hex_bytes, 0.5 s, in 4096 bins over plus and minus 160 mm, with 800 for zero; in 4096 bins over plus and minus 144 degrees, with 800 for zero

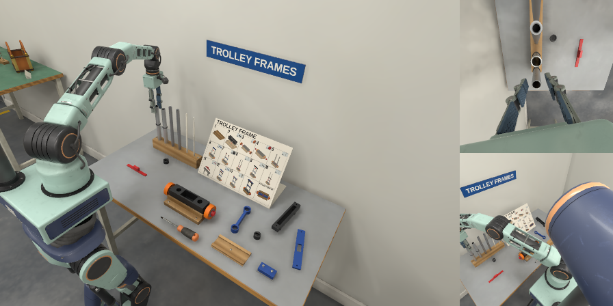R -343 710 1333, 0 100 0, -32 0 -95, 45. Base. Camera 974, 3 60 80, 100 -6 0

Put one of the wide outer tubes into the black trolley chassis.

800803811800800800EDD800800800
